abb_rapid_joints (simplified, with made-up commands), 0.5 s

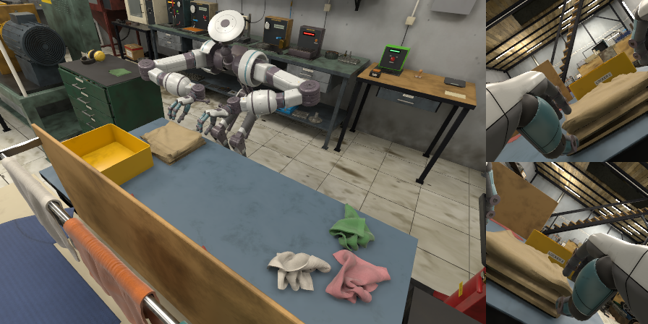R joints 120 30 -100 131 -1 -98 98, 702 51 72, 66 3 -75, 75 4 66, 42, tips 21 27 153, 30 89 155, 5 89 155. L joints -45 102 64 139 -8 -54 98, 695 272 73, 66 -6 -75, -75 7 -66, 42, tips 21 -26 153, 30 -89 154, 5 -89 154. Torso joints 266. Base. Camera 1586 1185 825, -65 -45 -61, -60 80 5
T_ROB_R: MoveAbsJ [120.3,29.6,-100.2,131.1,-0.6,-98.4,98.2], v10, fine, tool0;
T_ROB_R: g_MoveTo 41.8;
T_ROB_R: Set_thumb [20.8,27.0,153.0];
T_ROB_R: Set_index [29.9,89.2,154.5];
T_ROB_R: Set_middle [5.4,89.1,154.6];
T_ROB_L: MoveAbsJ [-45.3,101.5,63.6,138.7,-8.2,-54.5,98.3], v10, fine, tool0;
T_ROB_L: g_MoveTo 42.4;
T_ROB_L: Set_thumb [21.2,-26.4,153.1];
T_ROB_L: Set_index [30.0,-89.2,154.4];
T_ROB_L: Set_middle [5.4,-89.3,154.2];
Set_torso [265.6];
Set_base [0.0,0.0,0.0];

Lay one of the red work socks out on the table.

T_ROB_R: MoveAbsJ [122.9,30.3,-94.6,132.0,11.3,-97.3,95.0], v60, fine, tool0;
T_ROB_R: g_MoveTo 47.2;
T_ROB_R: Set_thumb [21.7,24.5,153.0];
T_ROB_R: Set_index [30.0,91.6,154.5];
T_ROB_R: Set_middle [5.4,91.2,154.6];
T_ROB_L: MoveAbsJ [-38.2,101.0,64.8,139.5,9.5,-53.9,87.8], v60, fine, tool0;
T_ROB_L: g_MoveTo 46.8;
T_ROB_L: Set_thumb [21.2,-24.9,153.1];
T_ROB_L: Set_index [30.0,-91.6,154.4];
T_ROB_L: Set_middle [5.4,-91.7,154.2];
